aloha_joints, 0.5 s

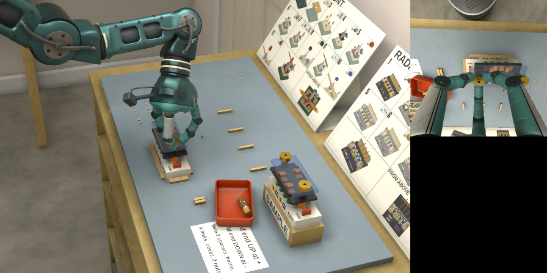R joints 15 39 50 -32 -113 -57, 507 -172 941, 0 0 -100, 82 58 0, 19, tips 0 -18 151, 15 9 151, -15 9 151. Torso joints 824. Base. Camera -174 -954 1737, 56 57 -61, 72 -69 2
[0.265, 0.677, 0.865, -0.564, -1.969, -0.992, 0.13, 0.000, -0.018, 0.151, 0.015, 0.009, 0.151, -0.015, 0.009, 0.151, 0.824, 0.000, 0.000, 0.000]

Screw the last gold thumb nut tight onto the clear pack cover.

[0.259, 0.658, 0.903, -0.593, -1.947, -1.066, 0.15, 0.000, -0.020, 0.152, 0.017, 0.010, 0.151, -0.017, 0.010, 0.151, 0.824, 0.000, 0.000, 0.000]
